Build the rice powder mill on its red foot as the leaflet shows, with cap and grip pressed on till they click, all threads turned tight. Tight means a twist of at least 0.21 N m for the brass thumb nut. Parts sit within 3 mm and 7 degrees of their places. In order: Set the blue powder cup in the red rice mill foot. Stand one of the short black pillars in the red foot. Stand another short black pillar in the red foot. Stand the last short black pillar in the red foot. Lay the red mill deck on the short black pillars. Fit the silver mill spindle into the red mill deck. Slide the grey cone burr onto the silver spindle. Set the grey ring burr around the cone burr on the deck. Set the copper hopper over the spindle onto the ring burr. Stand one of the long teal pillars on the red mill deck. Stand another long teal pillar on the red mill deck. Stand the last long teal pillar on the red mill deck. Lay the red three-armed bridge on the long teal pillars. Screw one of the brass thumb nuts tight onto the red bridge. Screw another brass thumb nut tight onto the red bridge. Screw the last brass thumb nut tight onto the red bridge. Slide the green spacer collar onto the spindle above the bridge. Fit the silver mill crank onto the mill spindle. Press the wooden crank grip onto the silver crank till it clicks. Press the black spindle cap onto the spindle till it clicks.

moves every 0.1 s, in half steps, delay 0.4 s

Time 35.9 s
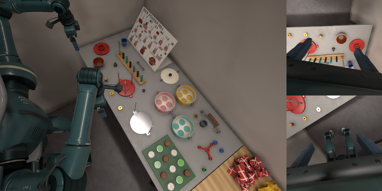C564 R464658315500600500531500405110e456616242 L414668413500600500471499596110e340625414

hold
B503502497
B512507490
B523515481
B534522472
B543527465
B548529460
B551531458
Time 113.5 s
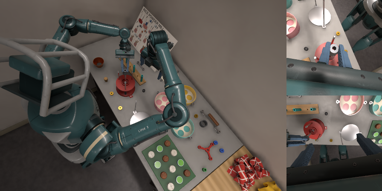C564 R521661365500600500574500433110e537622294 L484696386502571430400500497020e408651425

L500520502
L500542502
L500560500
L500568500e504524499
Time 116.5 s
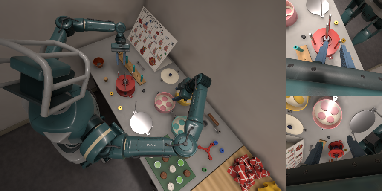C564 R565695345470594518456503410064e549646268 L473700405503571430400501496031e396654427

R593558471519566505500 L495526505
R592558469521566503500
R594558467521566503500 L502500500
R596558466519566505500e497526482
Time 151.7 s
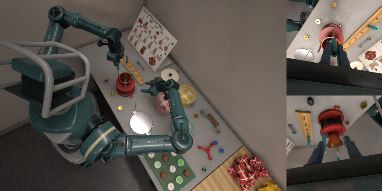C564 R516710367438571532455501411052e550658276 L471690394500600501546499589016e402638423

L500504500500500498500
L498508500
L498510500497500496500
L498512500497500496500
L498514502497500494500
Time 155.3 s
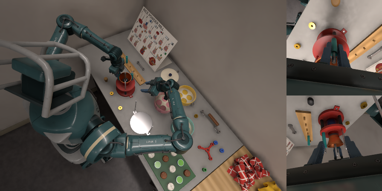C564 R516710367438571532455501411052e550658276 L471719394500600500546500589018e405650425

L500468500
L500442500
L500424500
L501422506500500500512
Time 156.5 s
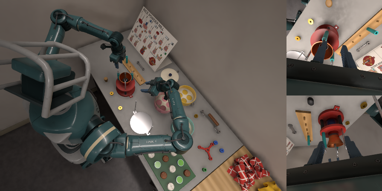C564 R516710367438571532455501411052e550658276 L475702406500600500540500592037e402643424

L527536603502482500500
L525548593502484500500
L520568572502488500500
L514580548502492500500e534538495
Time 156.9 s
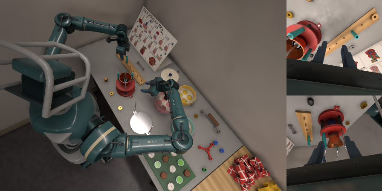C564 R516710367438571532455501411052e550658276 L481708429500600500527500596037e406649425

L508570523
L503546508
L500522500
hold
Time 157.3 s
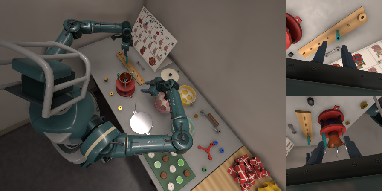C564 R516710368438571532455501411052e550658276 L485721445500600500517500598037e414657424

hold
L500514500500498500500
L500528500
L500534498
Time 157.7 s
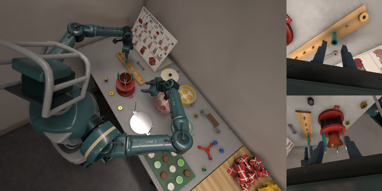C564 R516710368438571532455501411052e550658276 L485728446500600501517499599037e415660424

L500532500
L500530500
L500526500
hold
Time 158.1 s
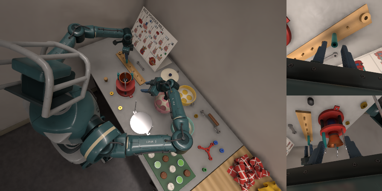C564 R516710368438571532455501411052e550658276 L485732445500600500516500599037e415662423

L502504500
hold
L500500500500500500463
hold
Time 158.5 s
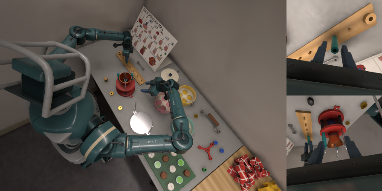C564 R516710368438571532455501411052e550658276 L485737446500600500516500599037e416665423

hold
hold
hold
hold
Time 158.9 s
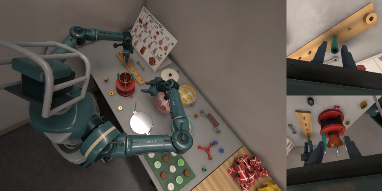C564 R516710368438571532455501411052e550658276 L485737446500600501516499599028e416665423

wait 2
L500474500
Re500500498 L500444500e494466503
L500412500
L499396496500502500500
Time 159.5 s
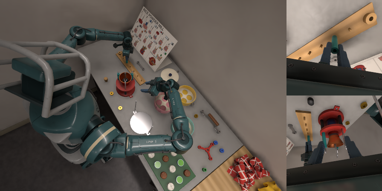C564 R516710368438571532455501411052e550658276 L485737446500600501516499599016e416665423

L500390488498506500500
L500390478500512500500e493446497
L500398460500522500500e491444495
L501406441500532502500
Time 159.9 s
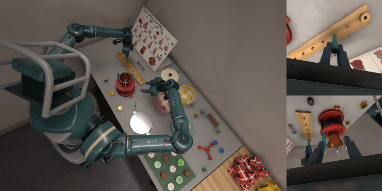C564 R516710367438571532455501411052e550658276 L485724445500600501516499599016e414657424

L500422423500540502500
L500436411500548500500
L500450401498554500500
L501462394498558500500e505476491
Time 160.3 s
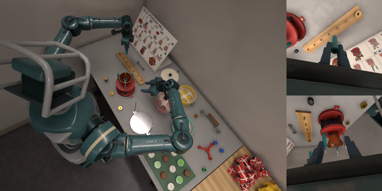C564 R516710367438571532455501411052e550658276 L485701439500600501529499596016e411646423

L501470391498558500500e510474488
L501472391500558500500
L501472391500558500500
L503472390498560500500
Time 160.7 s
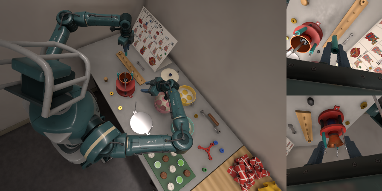C564 R516710368438571532455501411052e550658276 L485688419500600501561499579016e410640421

L501476391498558500500
L499488395500556500500
L500518415500546500500e534500484
L502546439498532500500e527512492
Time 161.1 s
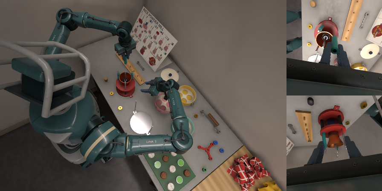C564 R516710368438571532455501411052e550658276 L485682396501600501589499546016e415636418

L501556469498518500500
L500548490
L500528498
L500510500
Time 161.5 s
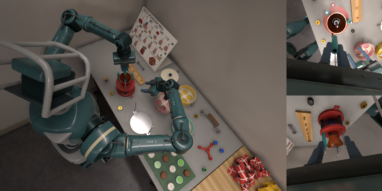C564 R516710367438571532455501411052e550658276 L485683376500600501600500510016e422635415

hold
hold
L500502500502500502500
L500506498504500501500
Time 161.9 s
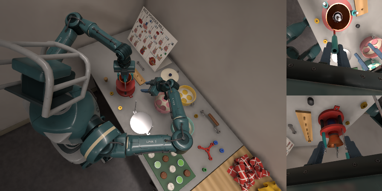C564 R516710368438571532455501411052e550658276 L485691373500600501600500504016e423639416

L500510498506500501500
L500512498
L502512498504500501500
L502514498506500501500
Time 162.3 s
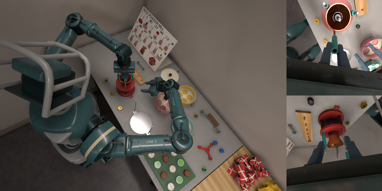C564 R516710368438571532455501411052e550658276 L485692373500600502600500504016e424639415

L500516498504500499500
L499518496
L500518498
L500516500
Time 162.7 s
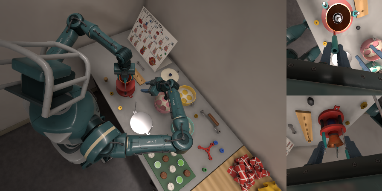C564 R516710368438571532455501411052e550658276 L485695372499600506600501504016e426639414

L501514504494500499500
L499512506490500500500
L499508506492500499500
hold
